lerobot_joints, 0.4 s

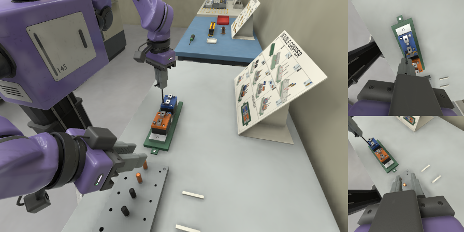R joints 151 95 32 126 -49 -67 -17, 448 -249 188, 33 63 -71, 88 -47 -1, 26. L joints 162 -8 29 116 10 -51 108, 402 63 164, 1 1 -100, 88 -47 0, 4. Torso joints 772. Base. Camera 580 -408 471, -20 71 -68, 96 27 0
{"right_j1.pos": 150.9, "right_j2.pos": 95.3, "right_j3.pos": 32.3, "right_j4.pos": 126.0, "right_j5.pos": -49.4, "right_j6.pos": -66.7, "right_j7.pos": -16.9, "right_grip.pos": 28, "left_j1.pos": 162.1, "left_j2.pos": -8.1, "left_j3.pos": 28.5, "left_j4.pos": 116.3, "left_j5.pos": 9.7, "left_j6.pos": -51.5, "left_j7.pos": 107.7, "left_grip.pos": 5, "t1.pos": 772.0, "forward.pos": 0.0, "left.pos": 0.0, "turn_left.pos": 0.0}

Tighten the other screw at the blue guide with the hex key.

{"right_j1.pos": 150.9, "right_j2.pos": 95.6, "right_j3.pos": 32.5, "right_j4.pos": 126.1, "right_j5.pos": -49.4, "right_j6.pos": -67.0, "right_j7.pos": -16.7, "right_grip.pos": 28, "left_j1.pos": 162.9, "left_j2.pos": -6.7, "left_j3.pos": 29.2, "left_j4.pos": 116.2, "left_j5.pos": 9.0, "left_j6.pos": -53.2, "left_j7.pos": 109.2, "left_grip.pos": 0, "t1.pos": 771.9, "forward.pos": 0.0, "left.pos": 0.0, "turn_left.pos": 0.0}
